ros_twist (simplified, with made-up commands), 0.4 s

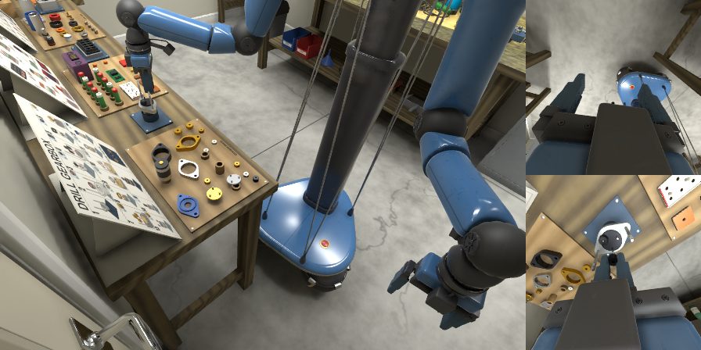R 368 -540 934, 1 0 -100, -65 -76 0, 15. L 476 404 924, 0 0 -100, 0 -100 0, 94. Base. Camera 832 242 1484, -56 -36 -75, -61 79 7

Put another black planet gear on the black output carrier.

right_twist: {linear: {x: 0.002, y: 0.000, z: -0.054}, angular: {x: 0.01, y: 0.02, z: 0.00}}
right_gripper: {position: 0.006}
left_twist: {linear: {x: 0.000, y: 0.000, z: 0.000}, angular: {x: 0.00, y: 0.00, z: 0.00}}
left_gripper: {position: 0.094}
cmd_vel: {linear: {x: 0.000, y: 0.000}, angular: {z: 0.000}}
